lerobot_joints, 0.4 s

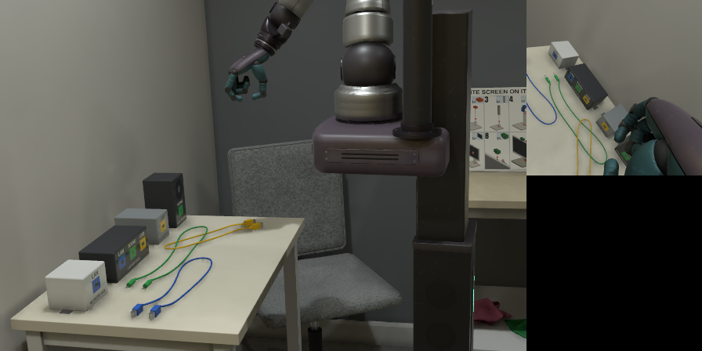R joints 81 21 42 114 32 46 -94, 401 -174 360, -3 5 -100, 85 53 0, 11, tips 17 28 106, 18 65 108, 6 43 74, -10 40 66, -21 39 60. Torso joints 844. Base. Camera -227 1430 615, 34 -91 -25, -94 -33 -5
{"j1.pos": 80.7, "j2.pos": 21.4, "j3.pos": 42.0, "j4.pos": 114.2, "j5.pos": 31.9, "j6.pos": 46.1, "j7.pos": -94.4, "grip.pos": 11, "thumb_x.pos": 17.1, "thumb_y.pos": 28.5, "thumb_z.pos": 106.1, "index_x.pos": 17.5, "index_y.pos": 65.3, "index_z.pos": 107.8, "middle_x.pos": 6.0, "middle_y.pos": 43.3, "middle_z.pos": 74.2, "ring_x.pos": -10.1, "ring_y.pos": 40.2, "ring_z.pos": 66.2, "little_x.pos": -21.4, "little_y.pos": 39.2, "little_z.pos": 59.9, "t1.pos": 844.0, "forward.pos": 0.0, "left.pos": 0.0, "turn_left.pos": 0.0}

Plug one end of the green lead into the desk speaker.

{"j1.pos": 54.0, "j2.pos": 29.2, "j3.pos": 32.5, "j4.pos": 115.6, "j5.pos": 22.6, "j6.pos": 30.8, "j7.pos": -67.2, "grip.pos": 11, "thumb_x.pos": 17.0, "thumb_y.pos": 28.3, "thumb_z.pos": 106.8, "index_x.pos": 17.4, "index_y.pos": 65.4, "index_z.pos": 107.8, "middle_x.pos": 5.9, "middle_y.pos": 43.4, "middle_z.pos": 74.4, "ring_x.pos": -10.2, "ring_y.pos": 40.3, "ring_z.pos": 66.2, "little_x.pos": -21.2, "little_y.pos": 39.2, "little_z.pos": 60.0, "t1.pos": 844.0, "forward.pos": 0.0, "left.pos": 0.0, "turn_left.pos": 0.0}
